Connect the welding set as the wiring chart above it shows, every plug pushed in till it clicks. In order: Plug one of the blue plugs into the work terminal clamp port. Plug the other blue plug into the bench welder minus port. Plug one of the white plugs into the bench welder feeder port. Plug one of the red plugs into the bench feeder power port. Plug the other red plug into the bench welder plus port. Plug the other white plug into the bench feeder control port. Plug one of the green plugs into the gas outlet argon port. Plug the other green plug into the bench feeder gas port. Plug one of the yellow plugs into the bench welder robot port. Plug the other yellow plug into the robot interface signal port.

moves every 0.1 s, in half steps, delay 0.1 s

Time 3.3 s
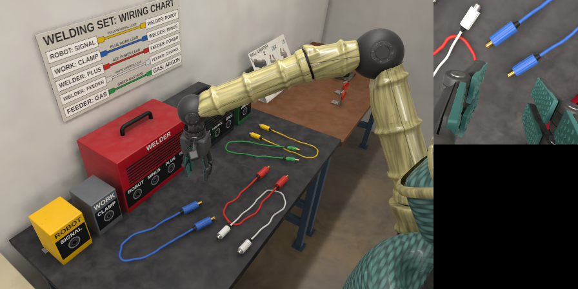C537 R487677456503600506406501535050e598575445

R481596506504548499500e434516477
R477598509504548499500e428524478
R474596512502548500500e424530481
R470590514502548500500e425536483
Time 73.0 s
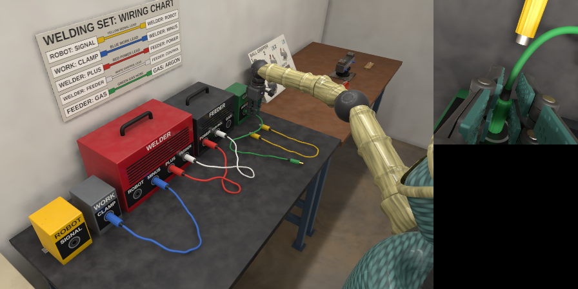C537 R546712609493600506442500419017e621647508

hold
R505498495498500500512
R504498497
R498498498500498500500
hold
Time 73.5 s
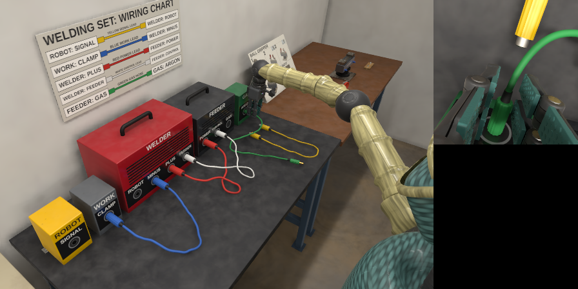C537 R547712609492600505441500419029e621647508

R496498499
hold
hold
hold
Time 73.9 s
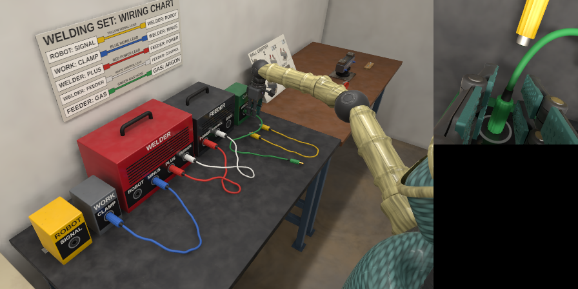C537 R547712609492600505442500418029e621647508

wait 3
R497498496
R497496496
hold
hold
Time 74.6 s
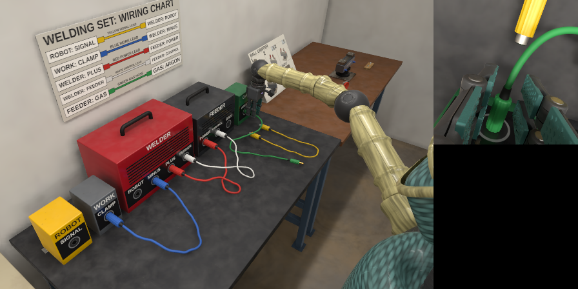C537 R546711609492600505442500418029e620647508

hold
R505478493500500500512
R511458485500498500500e528478496
R518450470502480500500e547470498
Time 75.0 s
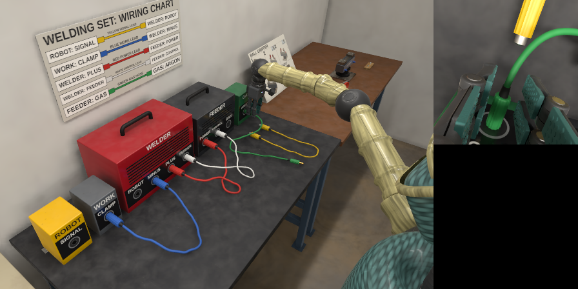C537 R547709608492600505442500418038e621646508

R522458459500460498500e558472496
R523470456500448498500
R522482457498442498500
R519490453498438498500
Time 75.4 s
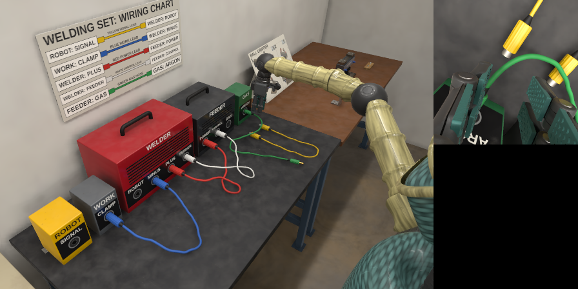C537 R551701600492600504470501405041e633640507

R517494454498438498500
R519496453500438498500e549502500
R519498453500438498500e547506500
R519500453498438498500e545508499
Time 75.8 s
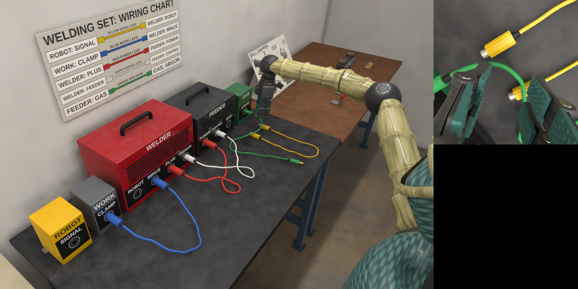C537 R555700591493600500511501401041e644639506

R519500453498438498500
R519502453500438498500
R519502453500438498500
R519502453500440498500
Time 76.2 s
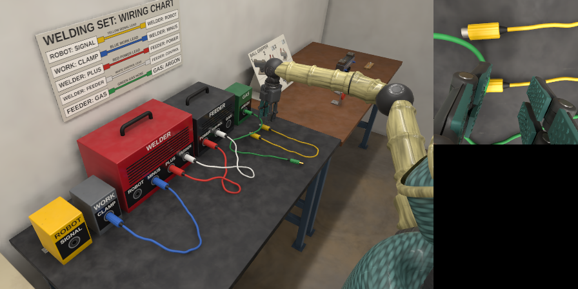C537 R559701581495600497555500416041e655640505

R519502455500440498500e540510496
R519504455500438498500e538516498
R519506455500438500500e538516498
R517506455500440500500e538514496
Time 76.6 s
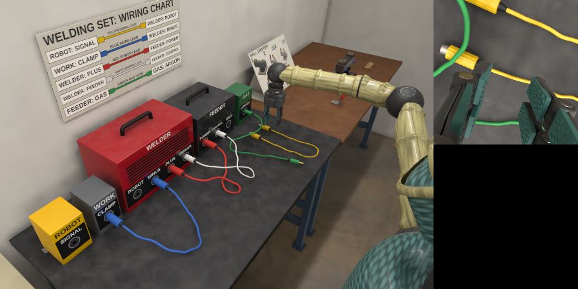C537 R564702570498600496590500456041e663642504

R519506453500440500500e538512494
R519508455500440498500e536516495
R519510455500438498500
R520510457500438500500
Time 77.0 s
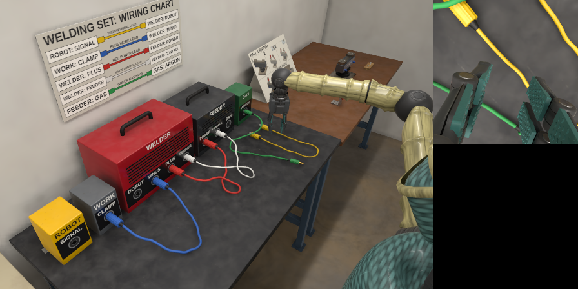C537 R568704561500600497600500495041e672645503

R519510455500440500500
R519512455500440500500
R518514457500440500500
R520514457500438502500e536530495
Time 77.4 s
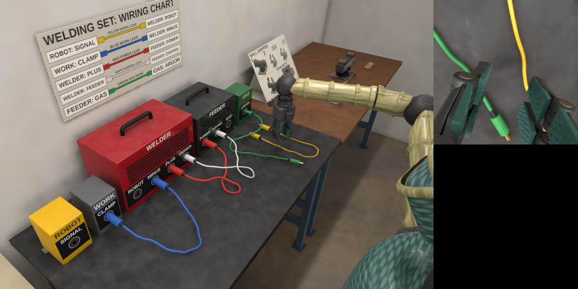C537 R572707551502600498589499546041e680649502

R520514457500438502500e536532495
R520516459500440500500e533528493
R518516459500442500500
R515516462500450500500
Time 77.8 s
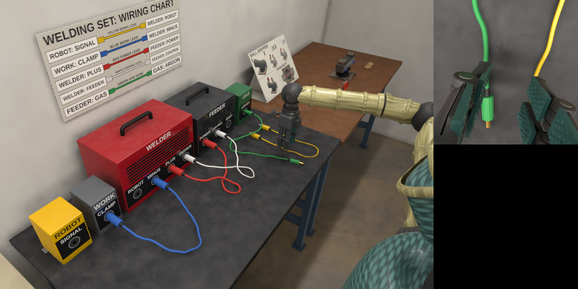C537 R577711542502600500559499581041e688655500

R514514468500462500500
R511512473498480500500
R510510478
R505506487
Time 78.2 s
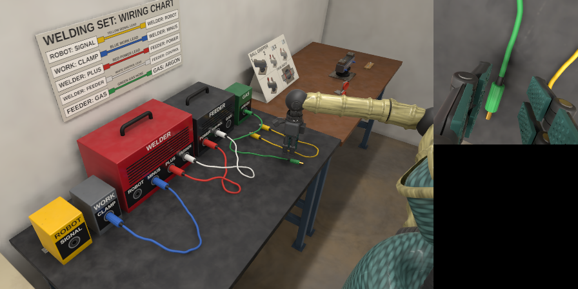C537 R579714536501600500539499592041e693659499

hold
hold
hold
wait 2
R498520498499502494490
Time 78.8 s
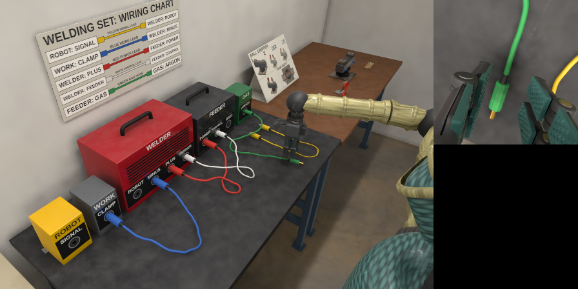C537 R580715535501600500539500592041e694660498

R497542496496502489500
R497550496
R500546498
R500528498
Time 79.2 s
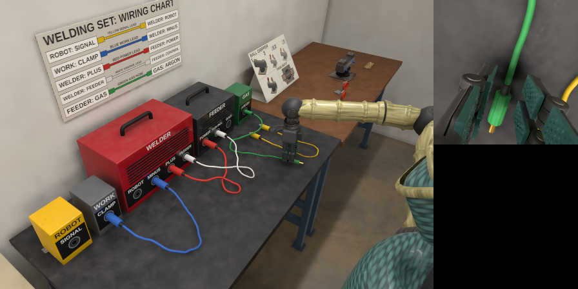C537 R580723534507600497540500592031e691659500

hold
R498500498
R500500500500500500469
hold
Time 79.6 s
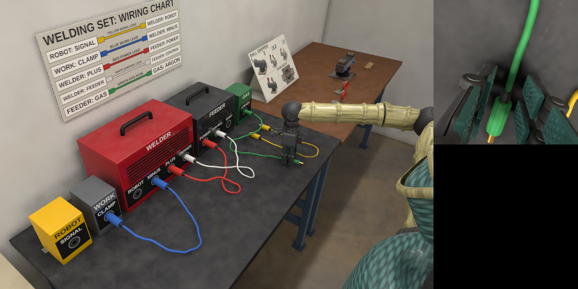C537 R580726534506600498540500592031e691660500

hold
hold
hold
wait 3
R500476498
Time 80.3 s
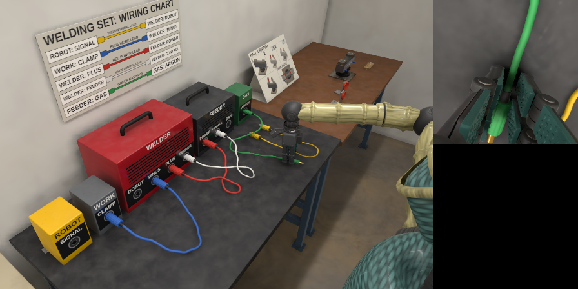C537 R580726535506600498540500592016e691660500

R496454501500504500500
R491446504500524500500e492488502
R485452507500544500500
R482464514500556498500
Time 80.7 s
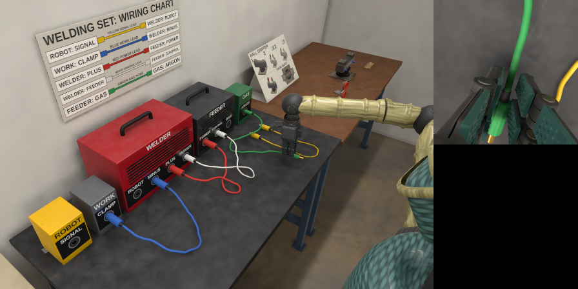C537 R578717535506600497551500586016e690658500

R479468517500560500500
R475474519502560500500
R474478520502560500500
R472484522500562500500
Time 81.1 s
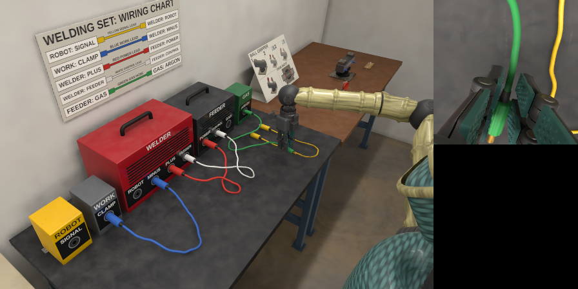C537 R574711539504600495583500556016e685653501

R472486522500562502500e475486505
R470490523502562502500e473486506
R470492523502562500500e471484506
R468492525500562500500e471486506
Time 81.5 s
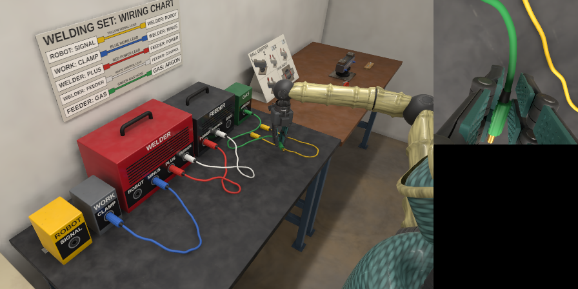C537 R569708544501600493598500517016e679648502

R468494525500562500500
R470498525502562500500
R470498525502562500500
R470498523502562502500
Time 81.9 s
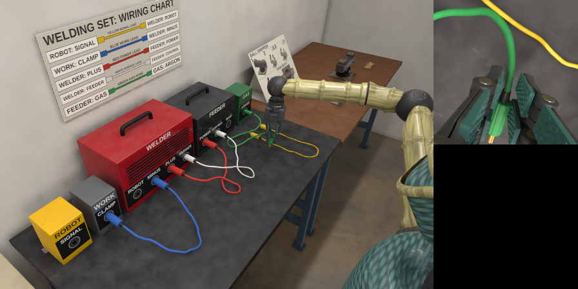C537 R561708550498600494594499465016e672644503

R468498523502562502500
R468498525502560500500e470488502
R468498525500560500500e466492505
R470500525500562500500
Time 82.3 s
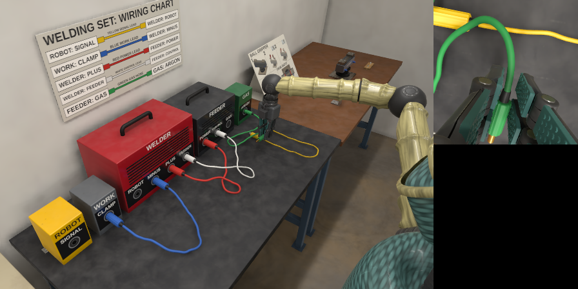C537 R554707556495600496568500427016e665641504

R470502523502562500500
R468500523502562500500
R470500523502562500500e464488502
R470502525502562502500e464490502
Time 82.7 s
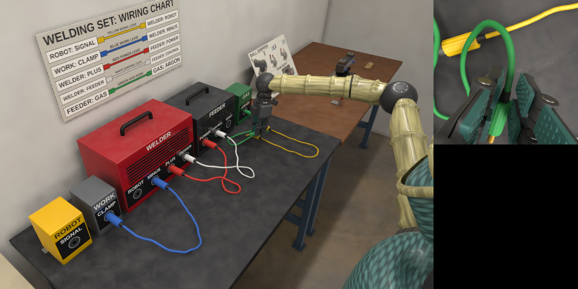C537 R549708561494600498532500405016e656637504

R470504525502562502500e461488500
R468504523500562500500e457488499
R468504521500562500500e453488500
R470504523502562500500e455490499
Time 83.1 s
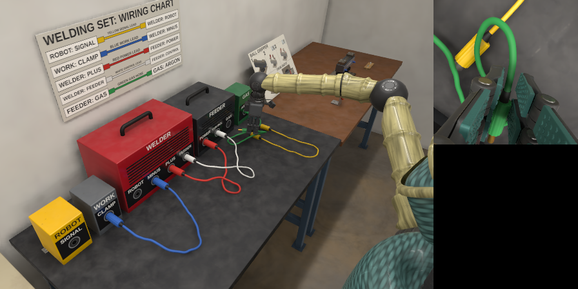C537 R542709566494600501486500401016e648635504

R470504525502558500500
R470508523502546500500
R472510520502532500500
R475508518500518502500
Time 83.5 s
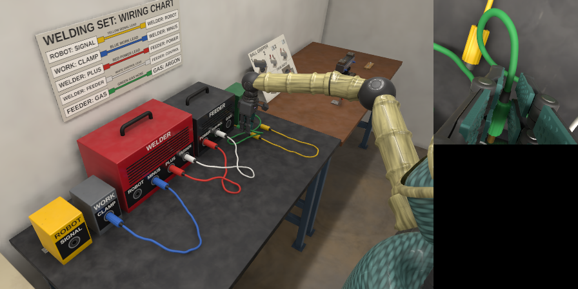C537 R535710572495600504444500417016e637633504

R480506512500506502500
R489504506
hold
hold
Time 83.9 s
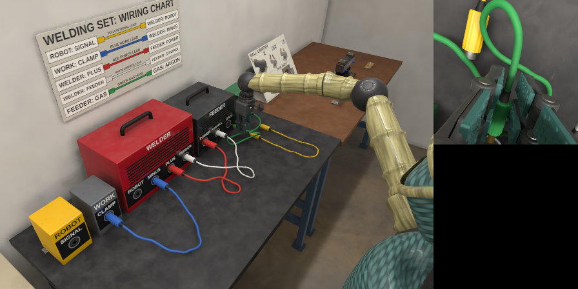C537 R531712575495600504440500420016e631634504

R495500503500500500500
R488502509500502498500
R482502510
R482498510
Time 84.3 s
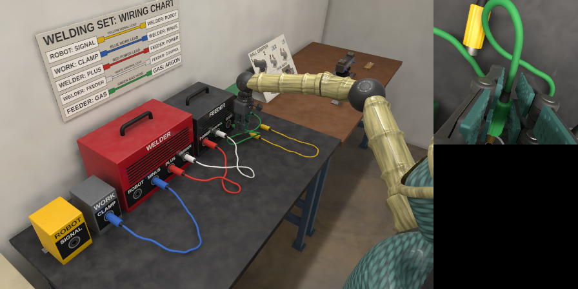C537 R529712576496600503439500420016e629634504

R491496506
hold
R500500500
hold
R498500500
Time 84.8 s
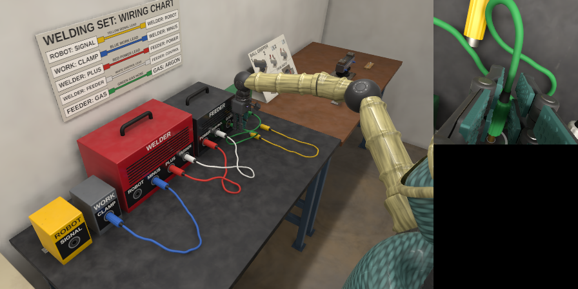C537 R528712577495600504440500420016e626635504

R491498506
R482498512
R479498515
R482500512e484512501
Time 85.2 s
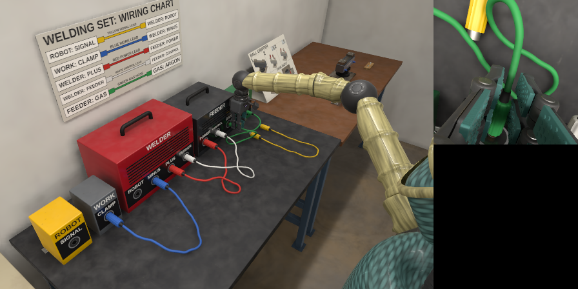C537 R526712579496600503440500420016e623636504

hold
R491500508
R500498502
R505498497
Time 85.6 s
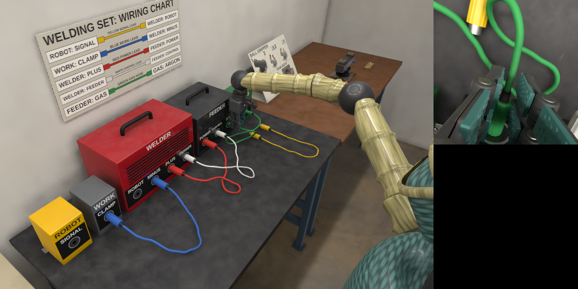C537 R525712580496600503440500420016e621637505

hold
hold
hold
R500498498500500500513
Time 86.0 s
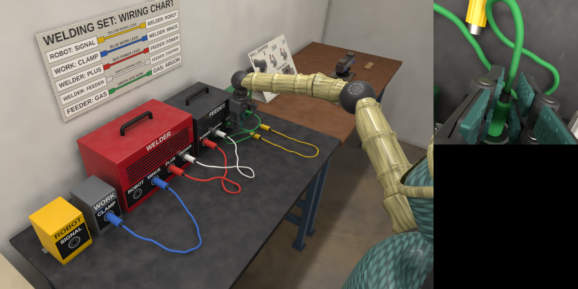C537 R525712579495600504439500420016e622637505

R498498498
hold
hold
hold
hold
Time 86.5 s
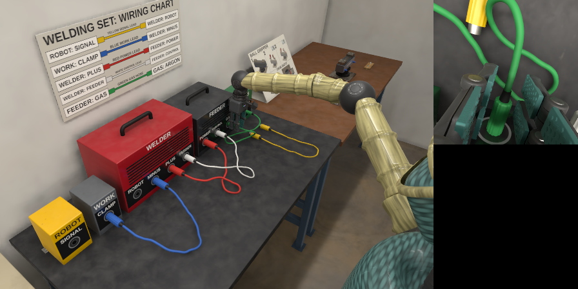C537 R525712579495600504439500421029e622637505

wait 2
R505482495500500500517
R512462491
R530446489
R550444487
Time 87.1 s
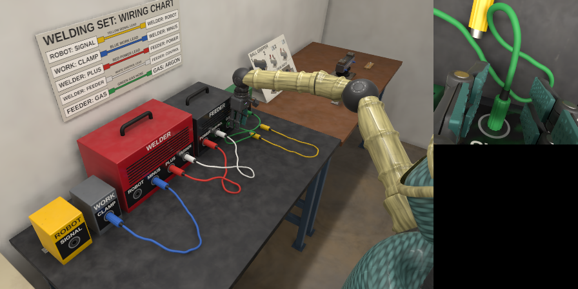C537 R527707578495600504439500421047e624635504

R569464489500502500500e575482496
R578488492500504500500e584496501
R576518494500504500500
R568538494500504500500
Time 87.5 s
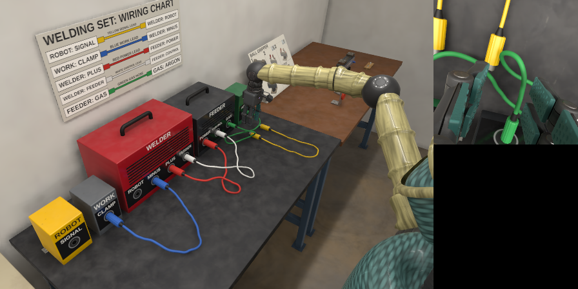C537 R542701577495600505438500422046e639631503

R548546494
R526544497
R514536497
R506522499
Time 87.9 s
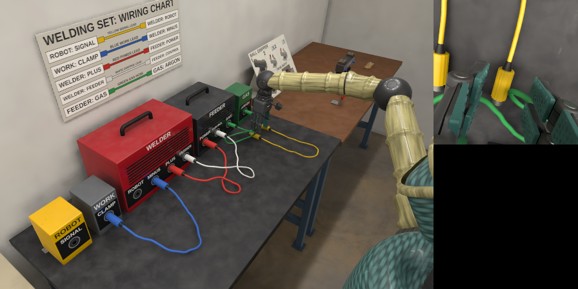C537 R551710576495600505437500423046e650633504

R504508497
R502502498
hold
hold
R501520496503498504490e515516505
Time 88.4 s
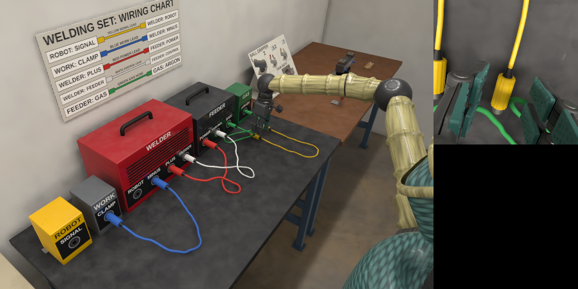C537 R552714576495600505437500423046e651634504

R503542495504496507500
R504554497
R500548498
R498530498
